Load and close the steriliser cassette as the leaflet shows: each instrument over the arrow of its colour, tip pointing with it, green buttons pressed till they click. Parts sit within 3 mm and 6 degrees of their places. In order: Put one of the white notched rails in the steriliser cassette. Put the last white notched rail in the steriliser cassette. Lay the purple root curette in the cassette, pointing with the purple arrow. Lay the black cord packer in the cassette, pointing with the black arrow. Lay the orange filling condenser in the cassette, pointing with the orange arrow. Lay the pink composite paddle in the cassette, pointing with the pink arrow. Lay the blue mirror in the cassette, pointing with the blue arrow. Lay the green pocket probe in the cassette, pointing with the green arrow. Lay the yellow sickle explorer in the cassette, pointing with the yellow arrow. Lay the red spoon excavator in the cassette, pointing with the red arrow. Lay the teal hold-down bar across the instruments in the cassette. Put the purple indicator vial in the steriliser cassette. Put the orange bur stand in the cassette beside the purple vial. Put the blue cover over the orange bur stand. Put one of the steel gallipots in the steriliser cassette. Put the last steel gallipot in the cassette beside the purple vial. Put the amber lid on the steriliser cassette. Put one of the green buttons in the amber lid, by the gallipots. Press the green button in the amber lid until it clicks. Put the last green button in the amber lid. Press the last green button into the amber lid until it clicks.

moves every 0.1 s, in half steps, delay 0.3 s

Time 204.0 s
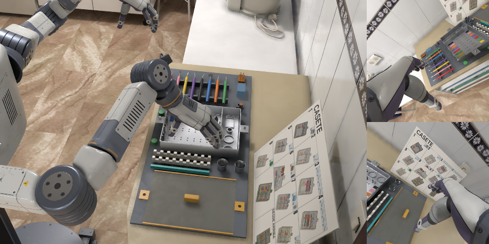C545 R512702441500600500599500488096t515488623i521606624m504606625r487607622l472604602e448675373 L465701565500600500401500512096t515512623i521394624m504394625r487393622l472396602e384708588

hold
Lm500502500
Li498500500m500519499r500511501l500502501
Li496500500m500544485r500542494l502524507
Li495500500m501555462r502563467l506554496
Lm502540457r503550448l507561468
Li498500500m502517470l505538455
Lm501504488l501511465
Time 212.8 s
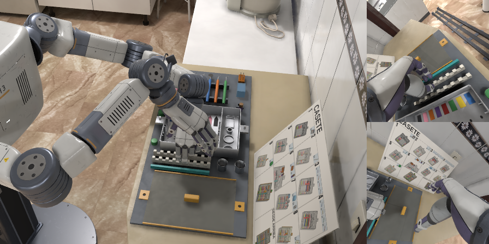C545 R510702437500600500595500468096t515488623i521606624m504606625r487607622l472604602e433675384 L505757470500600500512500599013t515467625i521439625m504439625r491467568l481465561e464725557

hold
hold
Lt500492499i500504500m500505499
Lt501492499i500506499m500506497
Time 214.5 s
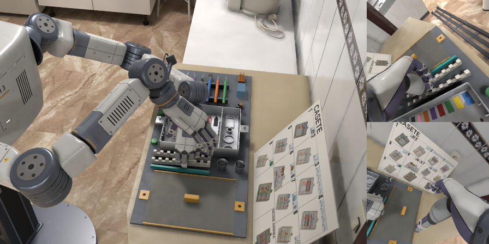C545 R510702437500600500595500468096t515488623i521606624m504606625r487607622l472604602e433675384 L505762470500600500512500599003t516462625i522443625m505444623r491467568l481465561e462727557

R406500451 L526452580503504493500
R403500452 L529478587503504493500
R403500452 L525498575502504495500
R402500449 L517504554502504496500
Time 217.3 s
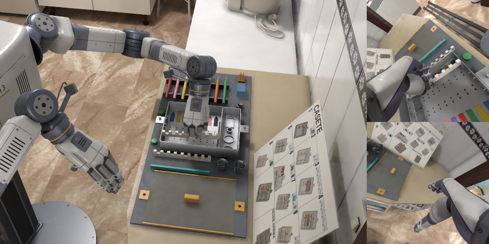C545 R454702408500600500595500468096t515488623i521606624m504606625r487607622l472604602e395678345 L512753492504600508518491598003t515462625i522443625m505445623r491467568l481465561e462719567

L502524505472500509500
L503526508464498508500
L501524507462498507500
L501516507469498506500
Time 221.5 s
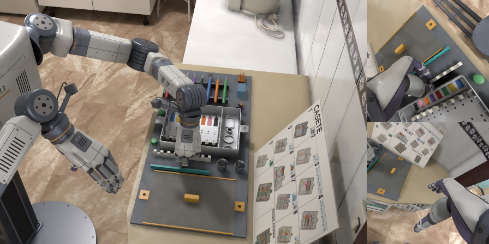C545 R454702408500600500595500468096t515488623i521606624m504606625r487607622l472604602e395678345 L506761476504593538512462592013t515467624i521439625m504439625r491467568l481465561e470719549

hold
Lt500492499i500505499m500506498
Lt499493499
Lt500492499i500505499m501506498
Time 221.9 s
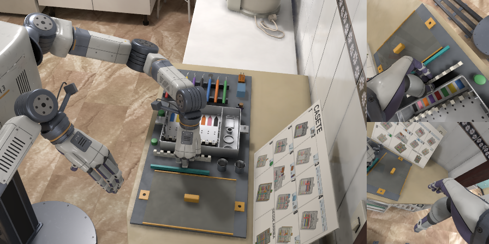C545 R454702408500600500595500468096t515488623i521606624m504606625r487607622l472604602e395678345 L506762476505593537512462592013t515467624i521439625m504439625r491467568l481465561e469719549

Lt500491498i500506498m501506497
Lt501490498
Lt501488497m500506497
Lt501487496i500505498m500506497
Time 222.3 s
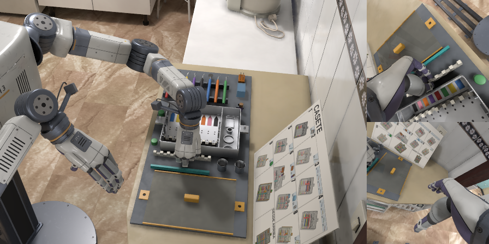C545 R454702408500600500595500468096t515488623i521606624m504606625r487607622l472604602e395678345 L506762476505593537512462592005t515463624i521443625m504443624r491467568l481465561e469719549

Lt501486496
Lt501486495
hold
hold
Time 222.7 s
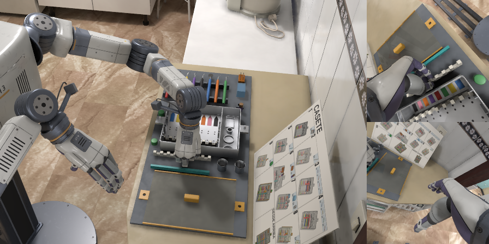C545 R454702408500600500595500468096t515488623i521606624m504606625r487607622l472604602e395678345 L506762476505593537512462592003t515462625i521443624m504444623r491467568l481465561e469719549

L500476500
L501448503498500499500
L505424518492500499500
L508420536487502501500
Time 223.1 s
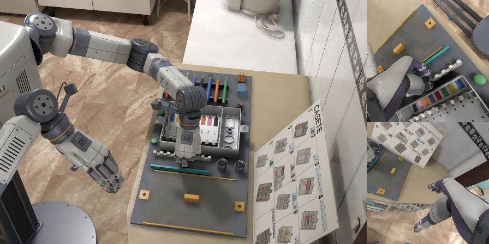C545 R454702408500600500595500468096t515488623i521606624m504606625r487607622l472604602e395678345 L506762476505593537512462592003t515461625i522443624m504444623r491467568l481465561e469719549

L514436566482504501500
L521460589480504500500
L526482604478504499500
L524492603478504499500
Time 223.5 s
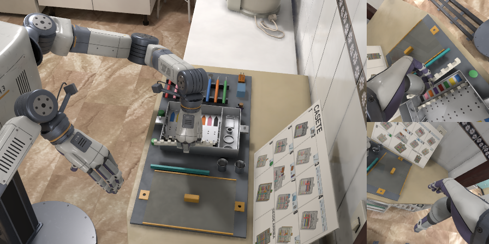C545 R454702408500600500595500468096t515488623i521606624m504606625r487607622l472604602e395678345 L507748480505595531513468594003t515461624i522442625m504444623r491467568l481465561e470715553

L523502596481504498500
L519510583483504499500
L515516564487502499500
L512518547491502500500
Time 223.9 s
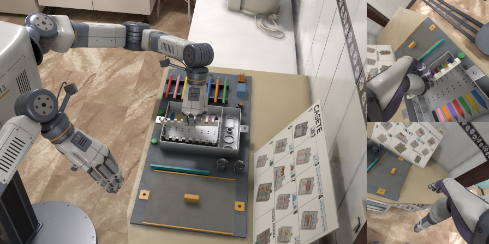C545 R454702408500600500595500468096t515488623i521606624m504606625r487607622l472604602e395678345 L511744500507598517515482597003t515461624i522442625m504444623r491467568l481465561e463713570

L506512525
hold
hold
hold
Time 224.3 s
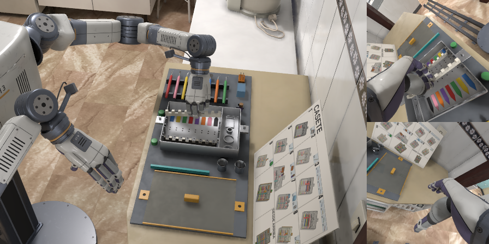C545 R454702408500600500595500468096t515488623i521606624m504606625r487607622l472604602e395678345 L514747512508599508517490598003t515461624i522442625m504444623r491467568l481465561e456713579

hold
L499500497503504497500
L500500496508506497500
L500510496
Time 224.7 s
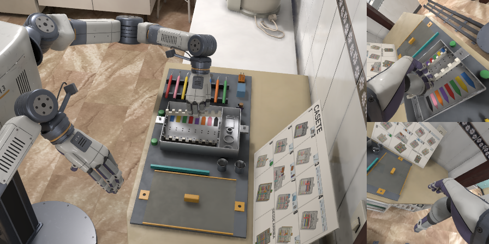C545 R454702408500600500595500468096t515488623i521606624m504606625r487607622l472604602e395678345 L514747512508599509517490598003t515461624i522442625m504444623r491467568l481465561e456713579

L501522498
L502528501
L502524501
L499516502
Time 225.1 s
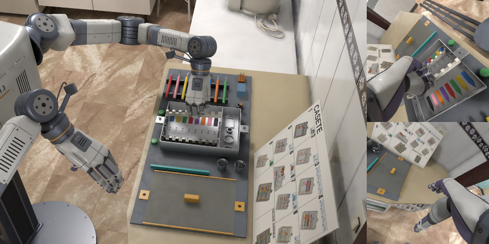C545 R454702408500600500595500468096t515488623i521606624m504606625r487607622l472604602e395678345 L515748511509599512519487597003t515461624i522442625m504444623r491467568l481465561e457713578

L497510501
L497506501500502504500e503494499
L500508500500502509500
L501512498501500512500
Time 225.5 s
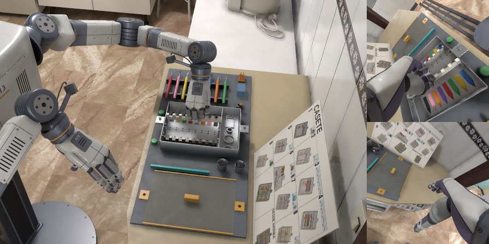C545 R454702408500600500595500468096t515488623i521606624m504606625r487607622l472604602e395678345 L515753512509599512519487597003t515461624i522442625m504444623r491467568l481465561e456715578

L501516498502500510500
L501520498501500507500
L500524500
L500526500
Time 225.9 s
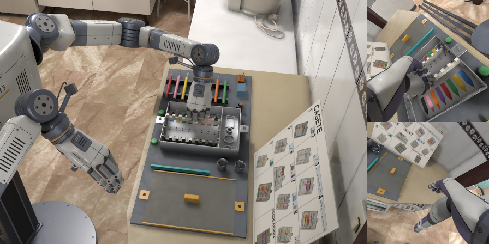C545 R454702408500600500595500468096t515488623i521606624m504606625r487607622l472604602e395678345 L515755512504599512521487597003t515461624i522442625m504444623r491467568l481465561e457715577

L500524500
L500516500
L500508500
Lt502487496m500504498
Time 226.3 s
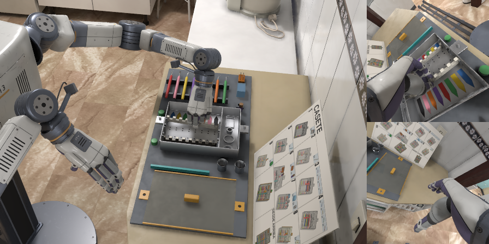C545 R454702408500600500595500468096t515488623i521606624m504606625r487607622l472604602e395678345 L515759512501599512521488597003t515461624i522442624m504445623r491467568l481465561e458716575

hold
hold
Lt502503499i500497500m500497500
Lt503503499m501497500
Lt503503499i499497500m501497500
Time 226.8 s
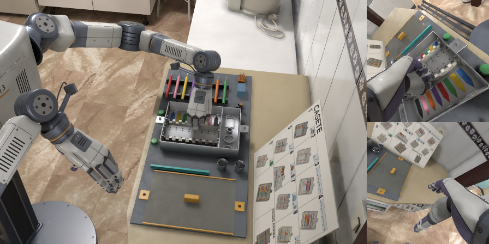C545 R454702408500600500595500468096t515488623i521606624m504606625r487607622l472604602e395678345 L515761512501599513521487597003t515461625i522442624m504445622r491467568l481465561e457717575

Lt501505500i500497500m501497500
Lt498505501i500499500m500496500
Lt497503501m499498501
Lt498500500i500502500m499500501
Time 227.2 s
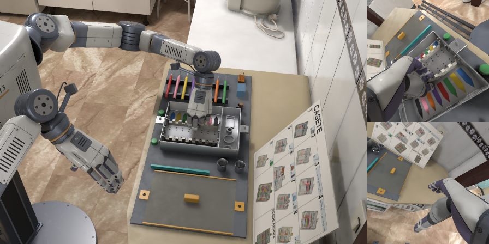C545 R454702408500600500595500468096t515488623i521606624m504606625r487607622l472604602e395678345 L515761512501599513521487597009t518464624i521439624m505441622r491467568l481465561e457717575

Lt499499500m500502501
hold
Lm500500501
hold
Lm500499501
hold
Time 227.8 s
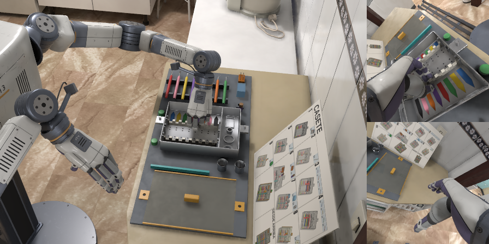C545 R454702408500600500595500468096t515488623i521606624m504606625r487607622l472604602e395678345 L515761512501599513521487597013t515468625i521440624m504439624r491467568l481465561e457717575

L500488500501498498500m500500501
L498462504501492498500
L500444515498478499500
L500446535496458498500
L500462555495444498500
L498478567495438496500
L498488572495436496500
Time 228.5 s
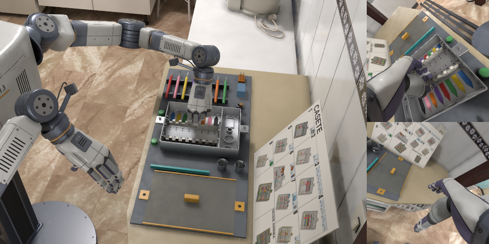C545 R454702408500600500595500468096t515488623i521606624m504606625r487607622l472604602e395678345 L515755513501599513515487598013t515468625i521440624m504439625r491467568l481465561e457715577

L500494572497436497500
L500496572495436498500
L500498572495436496500
L498498572495436496500
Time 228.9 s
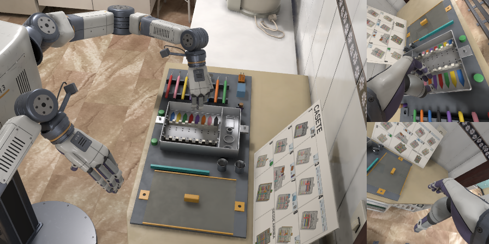C545 R454702408500600500595500468096t515488623i521606624m504606625r487607622l472604602e394678345 L514749525499600510474490596013t515468625i521440624m504439625r491467568l481465561e446709591

L498496572495438496500
L498500572495438498500
L498504572496436498500
L497512569497438497500
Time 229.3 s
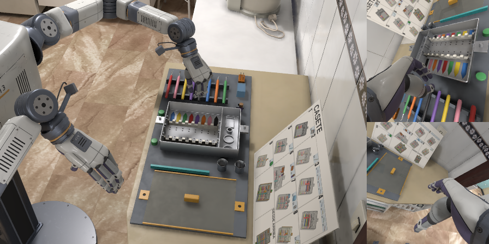C545 R454702408500600500595500468096t515488623i521606624m504606625r487607622l472604602e394678345 L514748539498600506434494575013t515468625i521440624m504439625r491467568l481465561e434697602

L498518563497440497500
L499522552497450497500
L500520539497460497500
L500516524498474499500
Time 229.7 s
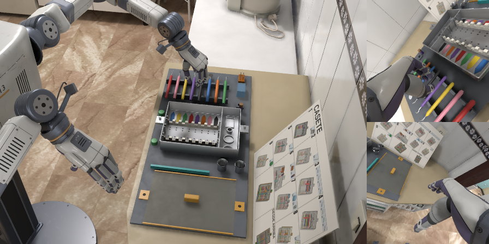C545 R454702408500600500595500468096t515488623i521606624m504606625r487607622l472604602e394678345 L514749553499600502409498541013t515468625i521440624m504439625r491467568l481465561e425684607

hold
hold
hold
L501520498i496498501m500512488r499493498l498496499
